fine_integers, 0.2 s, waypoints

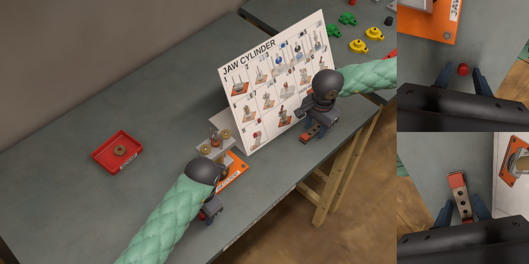R 548 -434 874, 0 0 -100, 98 -17 0, 44. L 646 21 877, 0 0 -100, -99 17 0, 44. Base. Camera 257 503 2060, 39 -47 -79, -79 -61 -2
54799,-43394,87381,-24037,-20179,-8,4353,64582,2102,87720,-20221,23983,11,4415,0,0,0

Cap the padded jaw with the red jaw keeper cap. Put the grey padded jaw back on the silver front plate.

54797,-43406,87397,-24035,-20182,-6,353,64582,2080,87707,-20228,23981,0,415,-2,4,-1
